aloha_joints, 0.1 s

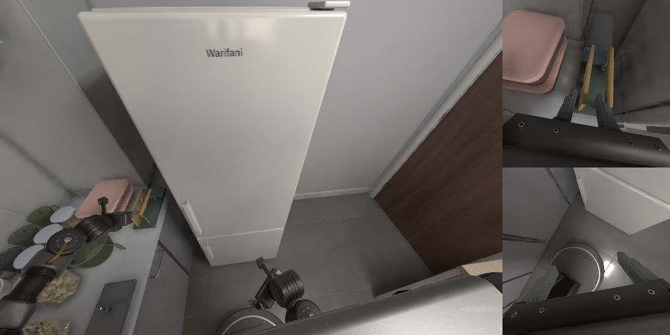R joints -27 0 -25 118 7 -76 -27, 261 -81 202, 23 26 -94, 64 -76 -5, 110. L joints 20 42 -23 78 -28 -32 51, 639 462 286, 71 0 -70, -8 -99 -8, 34. Torso joints 926. Base. Camera 131 -15 976, 70 -14 -70, -19 -98 0
[0.354, 0.734, -0.396, 1.356, -0.481, -0.552, 0.883, 0.31, -0.469, -0.006, -0.431, 2.061, 0.129, -1.318, -0.464, 1.00, 0.926, 0.000, 0.000, 0.000]

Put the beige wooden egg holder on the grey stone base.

[0.398, 0.686, -0.430, 1.227, -0.429, -0.496, 0.809, 0.31, -0.470, -0.005, -0.431, 2.061, 0.129, -1.318, -0.464, 1.00, 0.926, 0.000, 0.000, 0.000]
